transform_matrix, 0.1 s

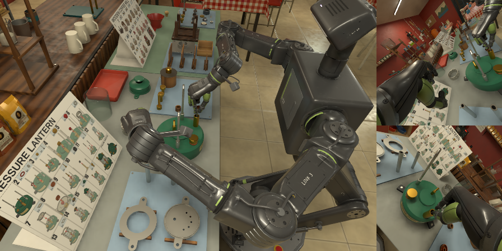R 411 -45 147, 5 1 -100, 94 35 5, 0, tips 15 35 125, 17 52 126, 6 45 63, -10 43 56, -22 42 51. L 563 191 246, 14 -34 -93, -37 85 -37, 28, tips 16 -17 107, 16 -76 108, 6 -44 74, -10 -40 66, -21 -39 59. Base. Camera 408 705 808, 3 -71 -71, -99 -9 5
right matrix: -0.345 0.937 0.048 0.411 0.939 0.345 0.007 -0.045 -0.010 0.047 -0.999 0.147; gripper: 0.000; thumb: 0.015 0.035 0.125; index: 0.017 0.052 0.126; middle: 0.006 0.045 0.063; ring: -0.010 0.043 0.056; little: -0.022 0.042 0.051
left matrix: -0.921 -0.366 0.137 0.563 -0.390 0.854 -0.345 0.191 0.009 -0.371 -0.929 0.246; gripper: 0.028; thumb: 0.016 -0.017 0.107; index: 0.016 -0.076 0.108; middle: 0.006 -0.044 0.074; ring: -0.010 -0.040 0.066; little: -0.021 -0.039 0.059
base: 0.000 0.000 0.000

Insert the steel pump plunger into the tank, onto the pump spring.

right gripper: 0.001; thumb: 0.015 0.032 0.125; index: 0.016 0.057 0.127; little: -0.021 0.042 0.051
left matrix: -0.921 -0.366 0.137 0.563 -0.391 0.854 -0.344 0.191 0.008 -0.370 -0.929 0.245; little: -0.022 -0.039 0.060
